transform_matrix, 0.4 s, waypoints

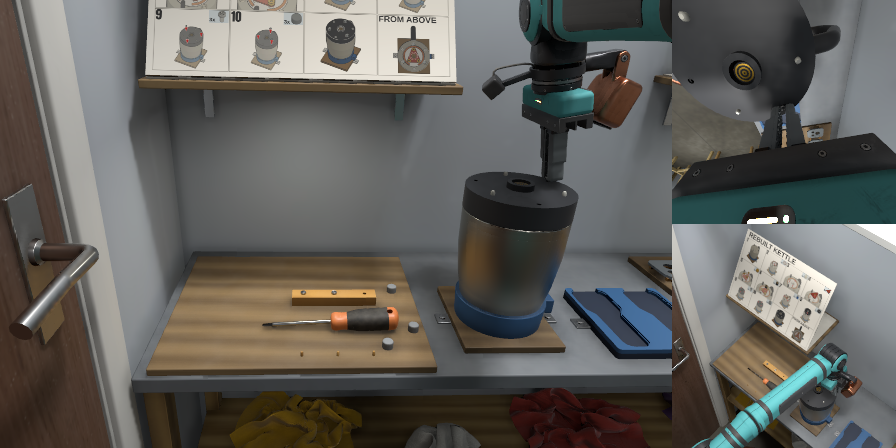R 520 39 243, 6 -16 -99, 94 34 0, 7. Base. Camera -226 185 451, 89 22 -41, 25 -97 3
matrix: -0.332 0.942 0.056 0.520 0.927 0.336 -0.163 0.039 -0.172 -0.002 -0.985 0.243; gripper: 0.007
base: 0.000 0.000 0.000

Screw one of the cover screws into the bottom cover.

matrix: 0.621 0.776 -0.111 0.517 0.765 -0.631 -0.133 0.039 -0.173 -0.002 -0.985 0.241; gripper: 0.000
